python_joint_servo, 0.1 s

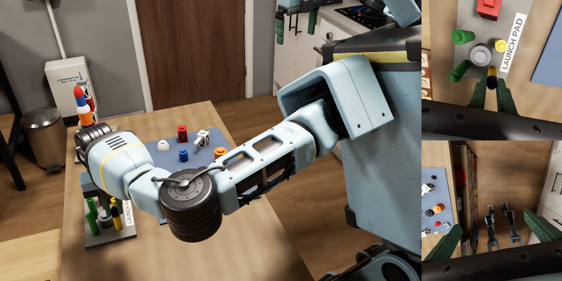R joints 121 8 -68 87 100 -114 83, 432 2 344, 0 0 -100, 0 -100 0, 110. L joints -21 79 41 88 81 -89 -24, 331 662 82, -1 2 -100, -27 -96 -1, 18. Torso joints 459. Base. Camera -395 772 768, 71 -39 -58, -52 -85 -6
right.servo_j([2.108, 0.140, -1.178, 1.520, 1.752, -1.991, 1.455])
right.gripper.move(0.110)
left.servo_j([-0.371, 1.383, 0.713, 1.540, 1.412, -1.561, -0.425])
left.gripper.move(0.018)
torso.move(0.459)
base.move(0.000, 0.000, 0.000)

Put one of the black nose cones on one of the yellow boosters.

left.servo_j([-0.373, 1.384, 0.700, 1.537, 1.414, -1.546, -0.425])
left.gripper.move(0.000)
